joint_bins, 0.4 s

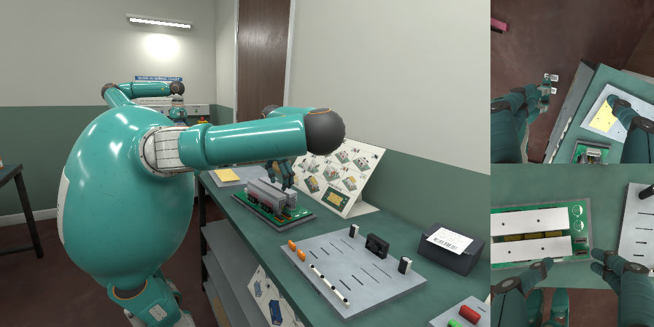R joints 98 74 -71 126 -88 88 -12, 409 -200 155, 17 -5 -98, -5 -100 4, 55, tips 0 -37 146, 12 36 147, -12 35 147. L joints 109 123 -81 132 -66 94 42, 267 404 219, -1 0 -100, 99 15 -1, 105, tips 0 62 145, 12 -61 147, -12 -61 147. Torso joints 465. Base. Camera -145 -788 482, 54 78 -31, 83 -56 2

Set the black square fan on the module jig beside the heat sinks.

107 156 129 101 132 117 77 141 128 126 128 128 130 128 128 130 128 128 128 128 128 128 128 128 214 128 128 128 128 128 128 128 128 128 128 128 128 128
